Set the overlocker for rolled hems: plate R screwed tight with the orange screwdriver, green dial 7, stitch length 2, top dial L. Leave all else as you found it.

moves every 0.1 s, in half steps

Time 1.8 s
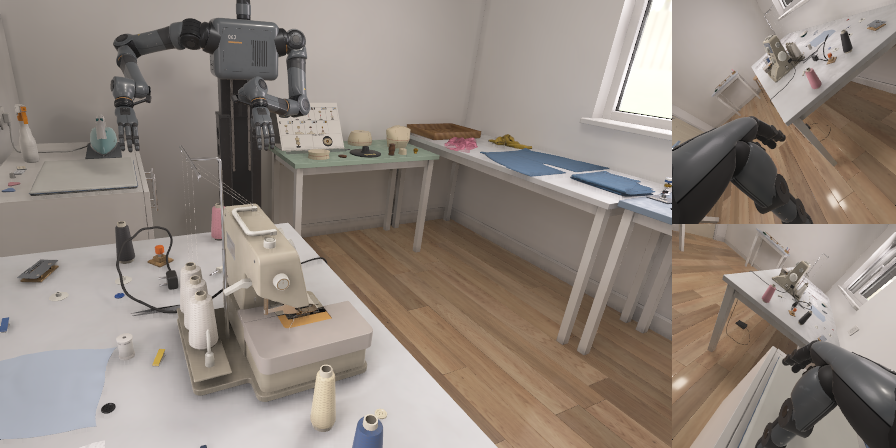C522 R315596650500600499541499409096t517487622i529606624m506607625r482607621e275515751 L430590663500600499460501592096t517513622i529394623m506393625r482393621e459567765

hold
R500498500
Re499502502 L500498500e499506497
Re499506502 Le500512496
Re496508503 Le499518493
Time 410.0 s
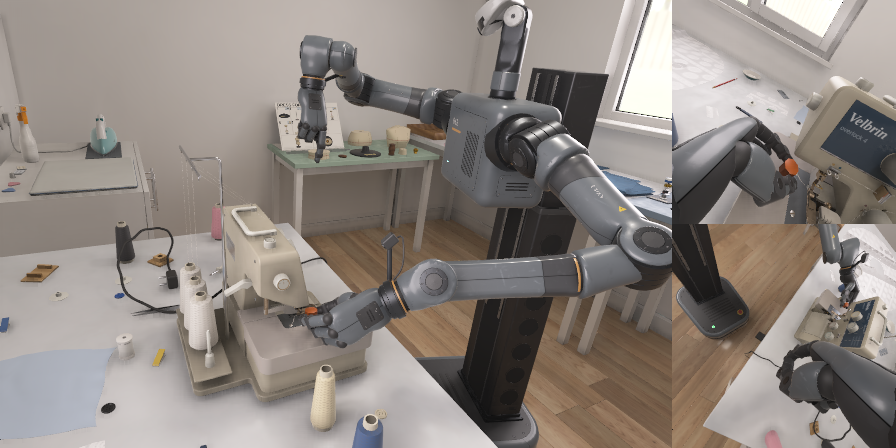C522 R485558534471583548526555421000t535577595i530610621m506540565r487538560e520531608 L497610409432550553554484583007t516471623i525441625m506455564r486457557e631571409

L520498496500478500500
hold
hold
hold
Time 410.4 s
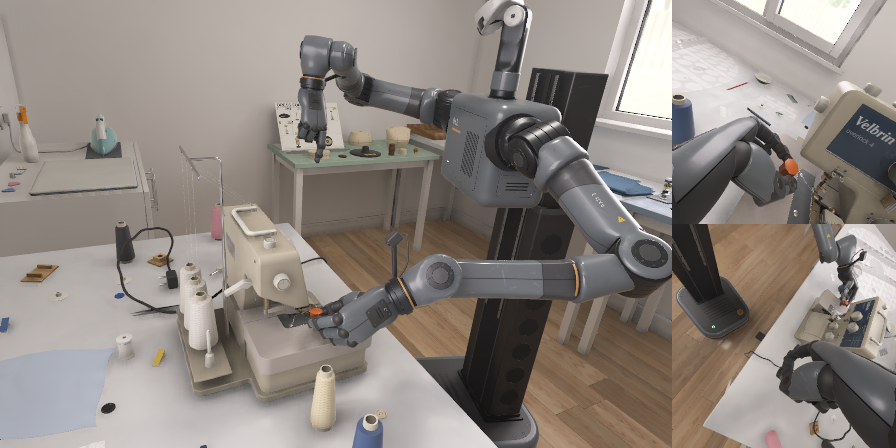C522 R485558534471583548526555421000t535577595i530610621m506540565r487538560e520531608 L498609408429550549548484586007t516471623i525441625m506455564r486457557e634579415

hold
hold
L497500501503500490500t505477493i498520492
L494502499503498479500t505480494i499517494
L494504499t505482495i499515495
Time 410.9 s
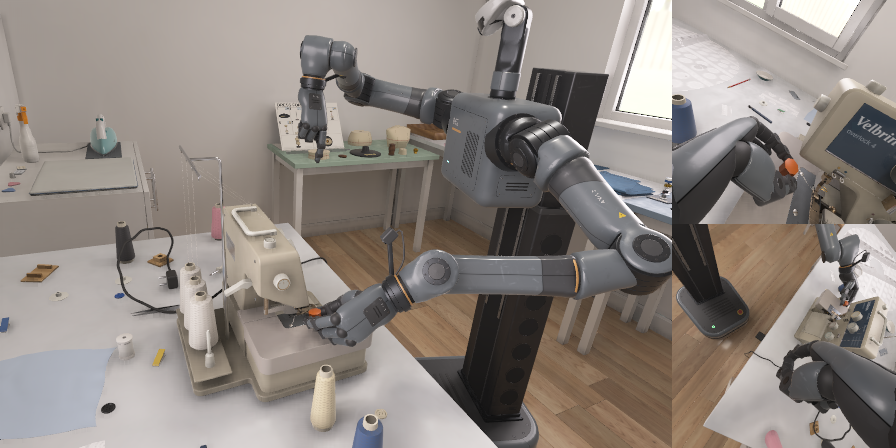C522 R485558534471583548526555421000t535577595i530610621m506540565r487538560e520531608 L498610408432554549546480586006t516470623i525440625m506455564r486457557e632575411

L498506499501500494500t504485495i499515494
L500508500t504486496i499515494
Lt503487497i499514495
L500502500t503487497i499513496
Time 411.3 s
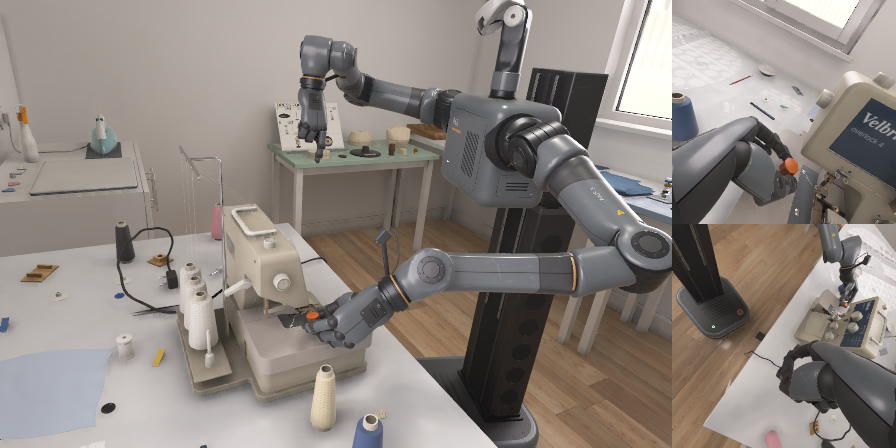C522 R485558534471583548526555421000t535577595i530610621m506540565r487538560e520531608 L497611408434556549546478586007t517471623i525440625m506455564r486457557e631574410

Lt503487497i499512496
hold
L502502501t503488497
hold
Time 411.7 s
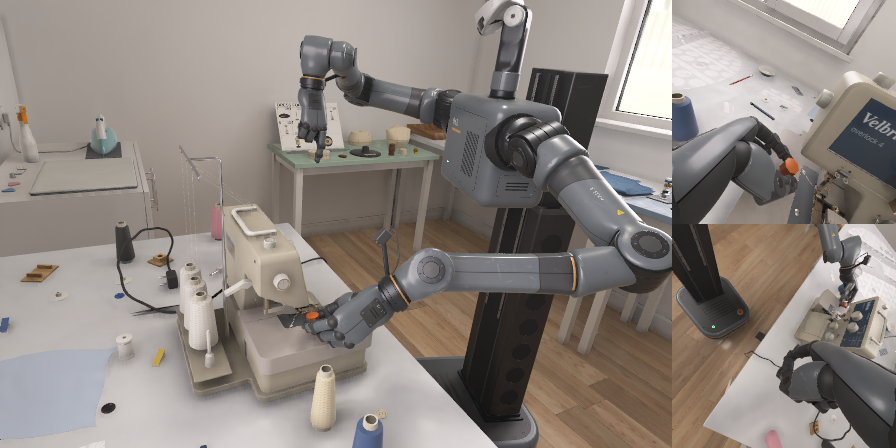C522 R485558534471583548526555421000t535577595i530610621m506540565r487538560e520531608 L497611408433556549546478586007t517471624i525439626m506455564r486457557e631574411

Li499512496
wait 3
L500502500
L501502498
L504502497
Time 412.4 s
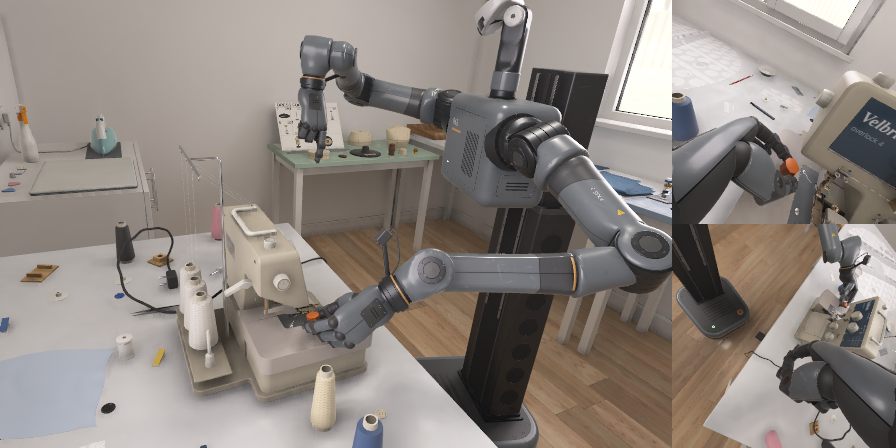C522 R485558534471583548526555421000t535577595i530610621m506540565r487538560e520531608 L497611408433556549546478586007t517471624i525439626m506455564r486457557e631574411

hold
L505502498
L504502497
L504502497
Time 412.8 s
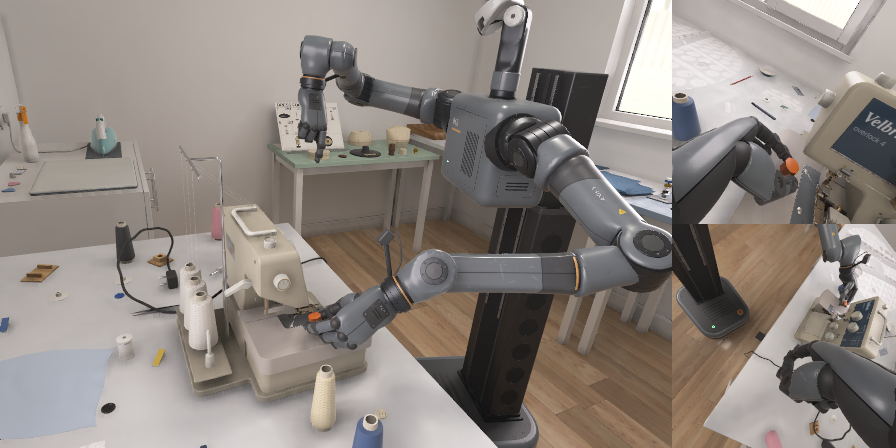C522 R485558535471583548526555421000t535577595i530610621m506540565r487538560e520531608 L498611408433556549546478586007t517471624i525439626m506455564r486457557e632573411

hold
hold
L501502498
hold
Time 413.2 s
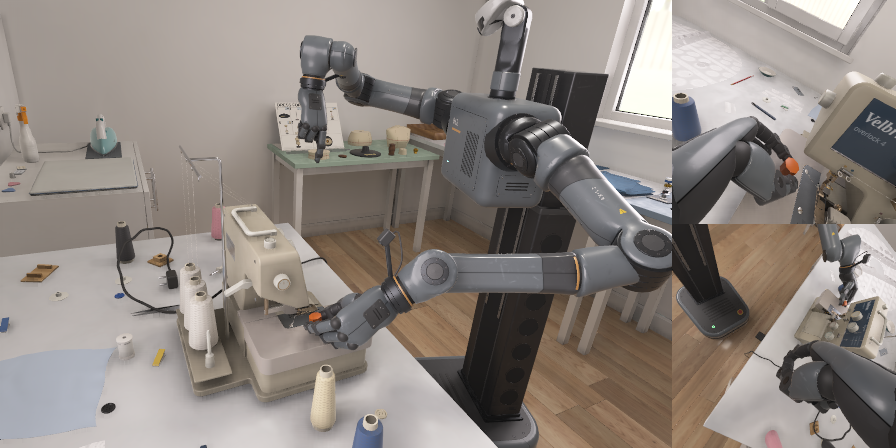C522 R485558535471583548526555421000t535577595i530610621m506540565r487538560e520531608 L499611408433556549546478586007t517471624i525439626m506455564r486457557e632573411

hold
hold
Le502522514
Lt501488497i499511496e502546528
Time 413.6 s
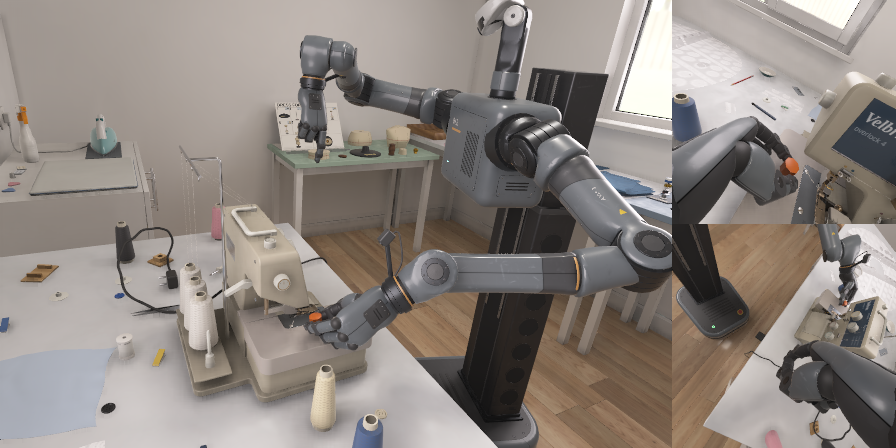C522 R485558535471583548526555421000t535577595i530610621m506540565r487538560e520530608 L499611407433556549546478586007t518471624i525439626m506455564r486457557e632575412

Le500556533
Le498556537
Le493558541
R501502494 L500500500e492552540
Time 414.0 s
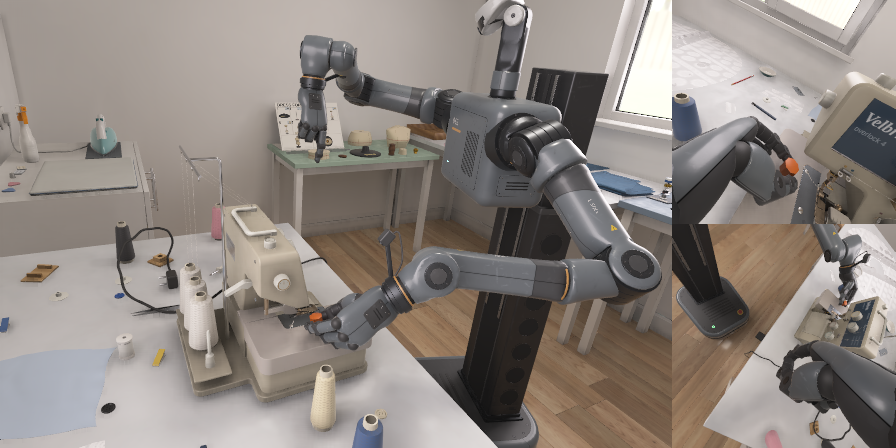C522 R485558535471583548526555421000t535577595i530610621m506540565r487538560e520530608 L499611407433556549546478586007t517471624i525439625m506455564r486457557e632586419

R503510475496496500500 L500498500e493530523
R506516450493492501500 L501492498
R510524425490488502500 L505488498
R512528410486486502500 L510490498500502500500
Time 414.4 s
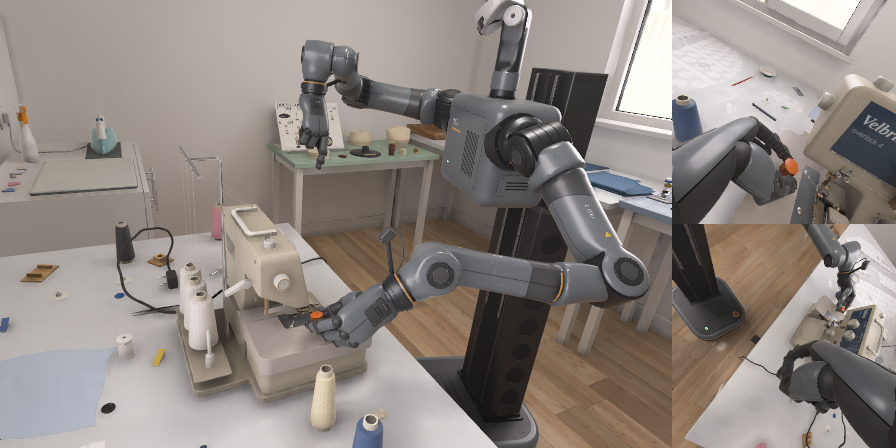C522 R486561525468584543530552420000t535577595i530610621m506540565r487538560e518533602 L499610407433556549546478586007t516471624i525439625m506455564r486457557e632590422

R514530407484484501500 L513494500501512503500
R514532407483482503500 L516496503502524505500
R515532405483482503500e490516451 L520500505504530506500
R516530408483482503500 L522500504505532504500
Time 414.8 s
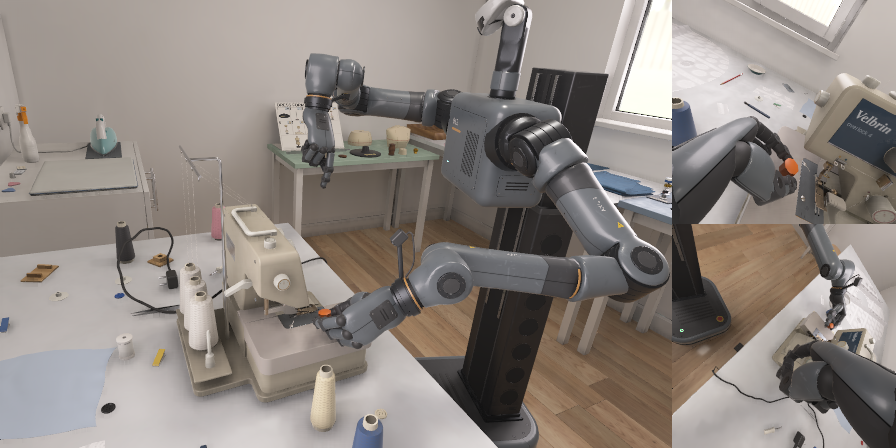C522 R489568504463588529539543419000t535577595i530610621m506540565r487538560e515537591 L503609408440554559558479578007t516471624i525439625m506455564r486457557e636582417

R516528408483482503500 L522500504505534504500
R518528409481482502500 L521500503504532506500
R518530409481482502500 L520500505504532506500
R518530407481482502500 L521498508504534506500e490500497
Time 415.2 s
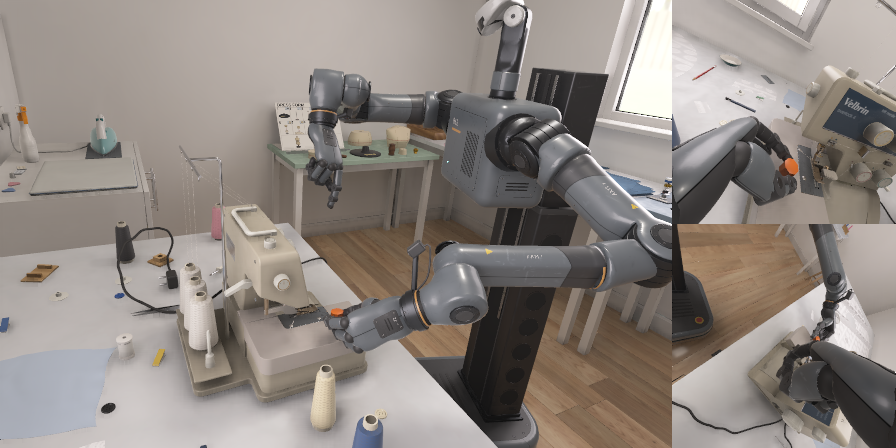C522 R492574483459590512549534420000t535577595i530610621m506540565r487538560e515542580 L508610409454550573576480562007t516471624i525439625m506455564r486457557e637571412

R518528407480480504500 L521496508504536506500
R521526406480480504500 L521498508504536506500
R520526408479478503500 L521500508504534506500
R522526408479478503500 L521500508504532506500
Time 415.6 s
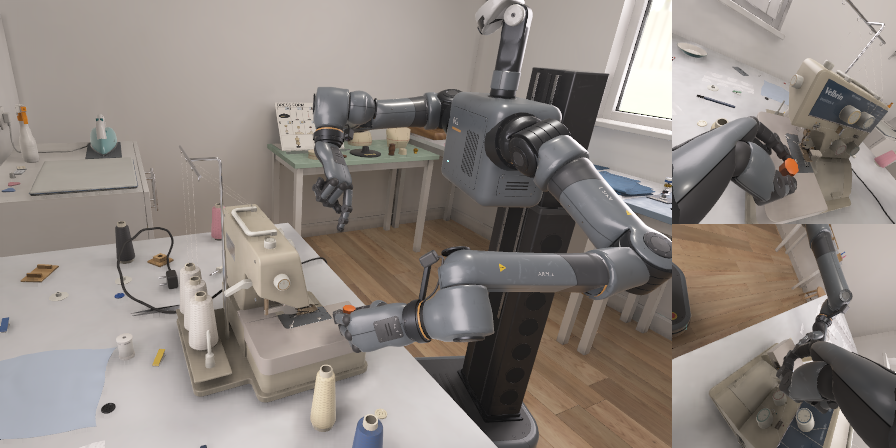C522 R497580462457590494561524424000t535577595i530610621m506540565r487538560e516547567 L513609411471546584590482540007t516471624i525439625m506455564r486457557e633576413

R522526408479478503500 L517504506503528504500
R524524409477478502500 L511508505503520504500
R527524408476476504500 L505506503502510501500
R524524409476476504500
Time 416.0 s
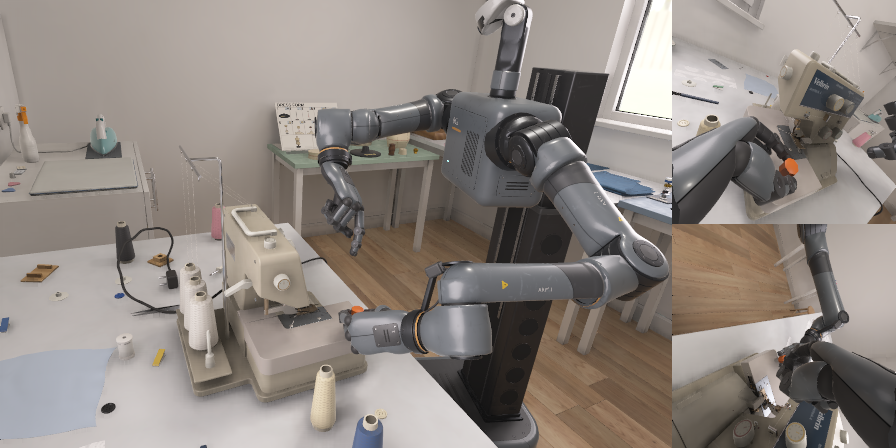C522 R502585442458587473572514432000t535577595i530610621m506540565r487538560e520552555 L516610412483544588595484526007t516471624i525439625m506455564r486457557e629579413

R516530412479480503500e529508436
R505538416484484501500e533486432
R491538431490490502500e534470430
R483532452e534470439
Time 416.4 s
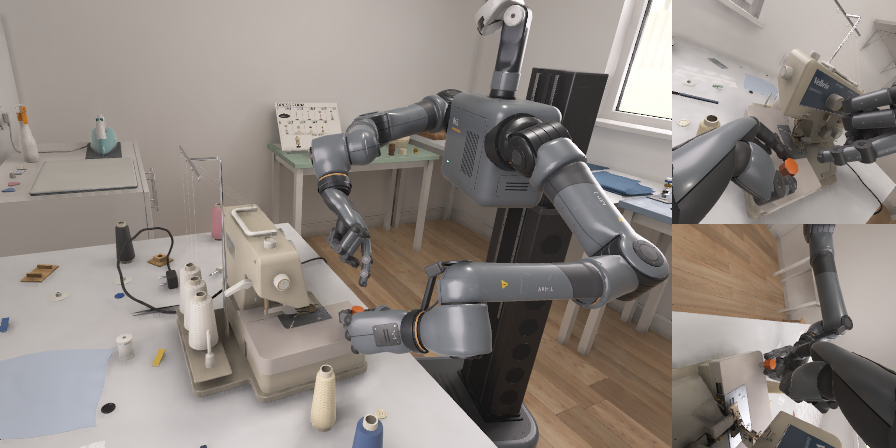C522 R504593424462582458580507441000t535577595i530610621m506540565r487538560e528550540 L516610412483544588595484526007t516471624i525439625m506455564r486457557e629579413

R486518478e521480466
R494504495e507488490
Re499488502
hold
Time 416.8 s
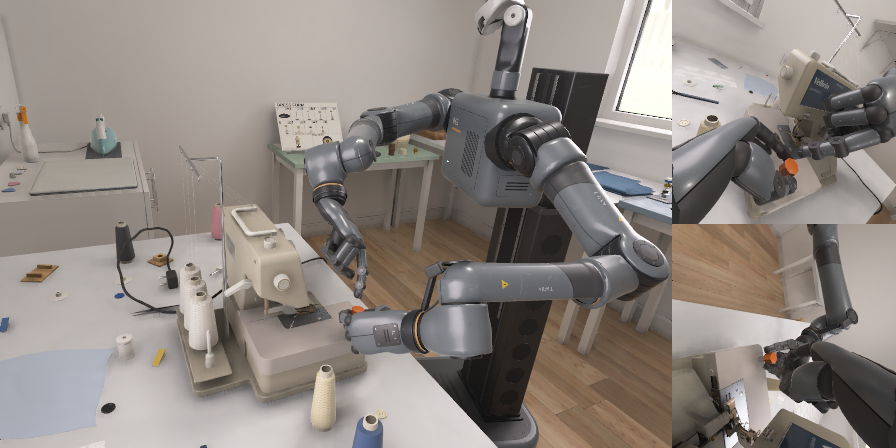C522 R502595421461582458580507441000t535577595i530610621m506540565r487538560e530546536 L516610412483544588595484526007t516471624i525439625m506455564r486457557e629579413

Lt504488497
hold
hold
hold
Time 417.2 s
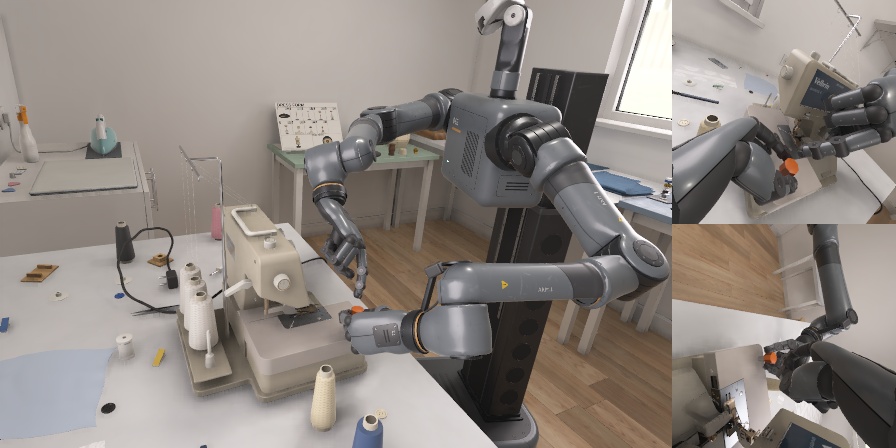C522 R502595421461582458580507441000t535577595i530610621m506540565r487538560e530546536 L516610412483544588595484526007t517471624i525439625m506455564r486457557e629579413

hold
R499512502 L499502502502500496500
R501522503e500502500 L499506502503500493500
R501524503e500502500 L499508502
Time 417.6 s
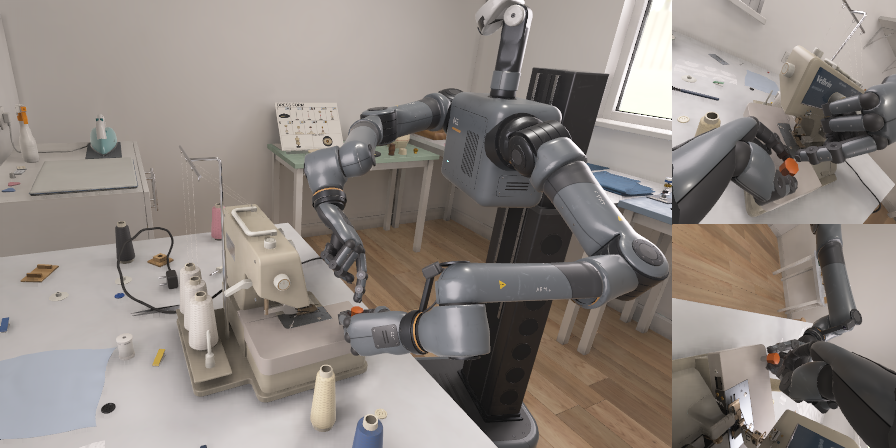C522 R502598421461582458580507441000t535577595i530610621m506540565r487538560e530547536 L516611413485543589595480526007t517471624i525439625m506455564r486457557e629578412

R499518502500498500500e503496499 L500508500
R501512503e501496494
Re500492500
hold
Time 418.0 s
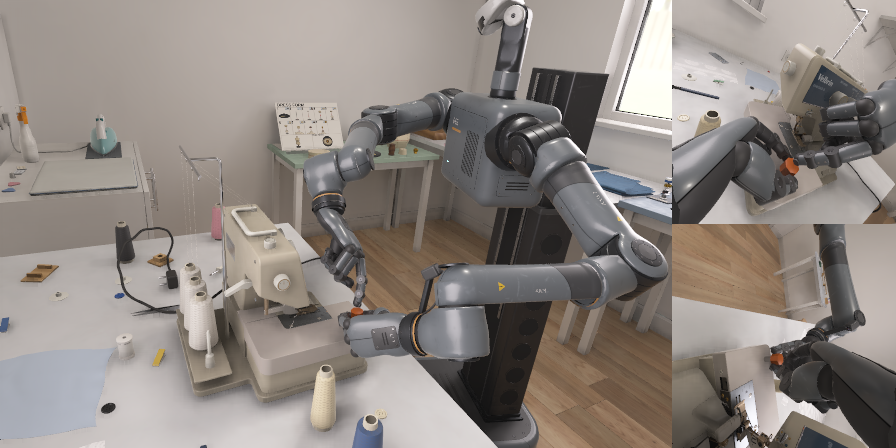C522 R502600421462582457581507441000t535577595i530610621m506540565r487538560e530546535 L516612413484543589595480526007t517471624i525439625m506455564r486457557e628579412

R498500499
Re502494496
hold
hold
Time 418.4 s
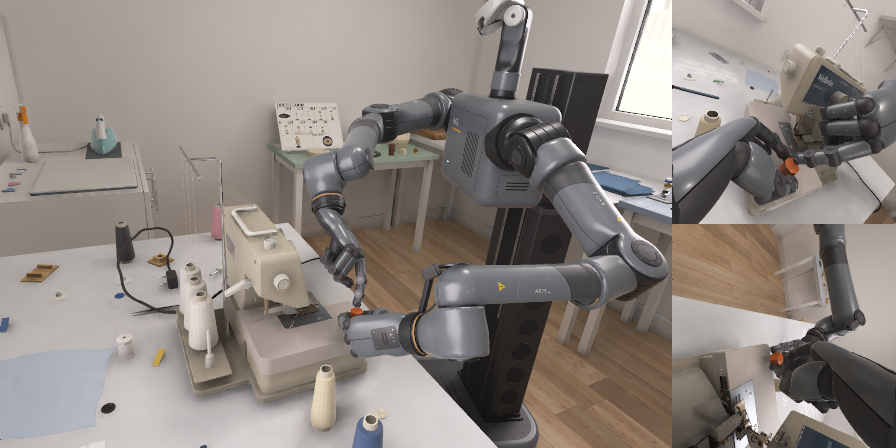C522 R502600421462582457581507441000t535577595i530610621m506540565r487538560e531545535 L516612413484543589595480526007t517471624i525439625m506455564r486457557e628579412

hold
R500506500
R500510500e503498499
R500512500e503496499
